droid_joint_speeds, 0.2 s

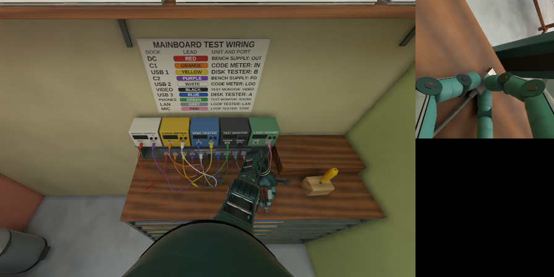R joints 26 39 34 -42 -79 -150, 368 -275 18, -72 -1 -69, -35 86 36, 10, tips 0 -15 151, 8 4 149, -14 8 151. Torso joints 774. Base. Head 0 50. Camera 105 1 814, 64 0 -77, 0 -100 0

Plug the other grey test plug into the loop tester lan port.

[0.13, 0.09, 0.44, 0.26, -0.12, 0.24, 1.00, 0.000, 0.016, -0.010, -0.016, -0.010, -0.015, 0.020, -0.015, -0.015, 0.001, 0.000, 0.000, 0.00, 0.00, 0.00]
